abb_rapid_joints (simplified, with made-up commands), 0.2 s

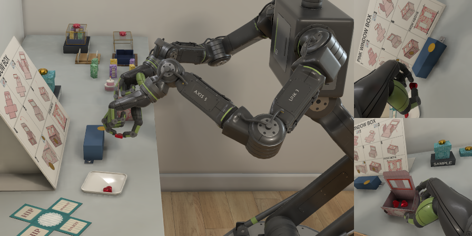R joints 43 33 -49 100 45 -46 72, 562 -30 857, 7 76 -64, 100 -9 1, 31, tips 15 20 124, 15 88 125, 6 45 63, -10 43 56, -22 42 51. L joints 49 43 -39 101 27 -79 15, 594 302 887, 20 36 -91, -97 23 -12, 8, tips 18 -31 107, 19 -62 108, 7 -44 65, -10 -42 57, -22 -41 52. Torso joints 342. Base. Camera 570 1713 1576, -8 -91 -41, -100 8 4
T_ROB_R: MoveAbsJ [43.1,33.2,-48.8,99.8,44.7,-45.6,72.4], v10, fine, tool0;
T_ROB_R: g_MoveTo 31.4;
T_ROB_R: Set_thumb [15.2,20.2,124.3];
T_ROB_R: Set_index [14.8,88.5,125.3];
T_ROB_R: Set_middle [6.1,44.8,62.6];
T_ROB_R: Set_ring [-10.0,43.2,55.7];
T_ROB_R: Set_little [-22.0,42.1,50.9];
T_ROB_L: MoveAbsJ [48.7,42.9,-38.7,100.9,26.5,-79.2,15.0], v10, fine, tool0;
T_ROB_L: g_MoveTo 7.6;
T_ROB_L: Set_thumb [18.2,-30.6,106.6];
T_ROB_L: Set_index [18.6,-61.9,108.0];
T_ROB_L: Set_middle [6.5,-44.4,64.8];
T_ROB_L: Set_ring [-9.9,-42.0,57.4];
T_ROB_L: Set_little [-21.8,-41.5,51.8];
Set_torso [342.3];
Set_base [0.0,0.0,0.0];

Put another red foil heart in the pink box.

T_ROB_R: g_MoveTo 16.5;
T_ROB_R: Set_thumb [16.0,29.8,122.8];
T_ROB_R: Set_index [15.5,79.1,125.8];
T_ROB_R: Set_middle [6.0,44.9,63.4];
T_ROB_R: Set_ring [-10.1,43.5,55.5];
T_ROB_R: Set_little [-21.6,42.1,51.0];
T_ROB_L: MoveAbsJ [48.1,43.1,-39.8,104.7,28.9,-76.5,10.2], v200, fine, tool0;
T_ROB_L: g_MoveTo 0.0;
T_ROB_L: Set_thumb [18.0,-33.5,104.7];
T_ROB_L: Set_index [19.0,-57.3,105.7];
T_ROB_L: Set_middle [6.6,-44.5,64.9];
T_ROB_L: Set_ring [-10.0,-42.2,57.2];
T_ROB_L: Set_little [-21.3,-41.0,52.6];
Set_base [0.1,0.0,0.0];
